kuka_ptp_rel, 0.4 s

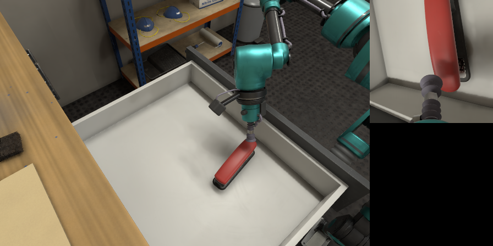R joints 60 99 -30 143 103 -51 -141, 373 -257 847, 24 48 -85, 15 -88 -45, 40. Torso joints 307. Camera 689 -107 1341, -37 -47 -80, -79 62 0

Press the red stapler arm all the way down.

PTP_REL {A1 -4.34, A2 -3.55, A3 -3.24, A4 0.26, A5 -9.62, A6 2.65, A7 3.00}
